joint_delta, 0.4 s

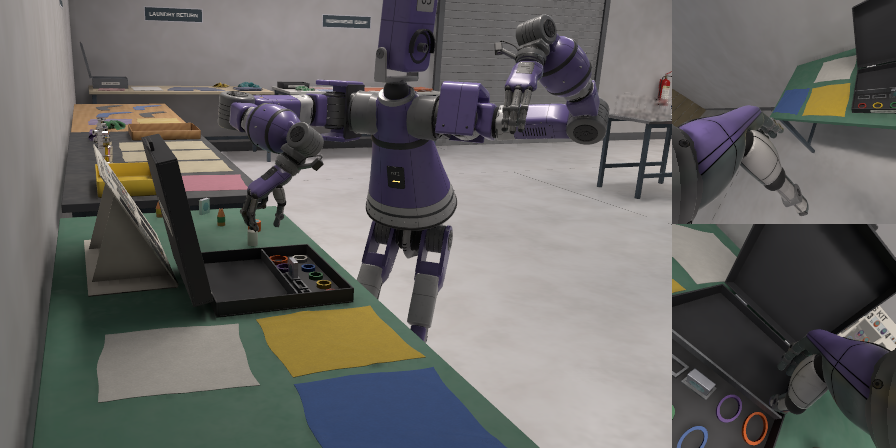R joints 118 38 -100 111 59 -101 111, 509 -169 119, -10 -5 -99, 75 -65 -4, 40, tips 15 20 124, 24 74 125, 6 74 125, -10 41 66. L joints 39 91 37 121 98 -102 32, 351 364 384, 0 0 -100, -100 0 0, 96, tips 15 12 123, 21 -106 124, 4 -106 125, -13 -107 122. Torso joints 437. Base. Camera 1854 599 556, -88 -38 -27, -41 91 3

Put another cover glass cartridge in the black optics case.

R506660503610461530462499t500500500i500500500m500500500r500500500 L500500500500500500500500 B500500500
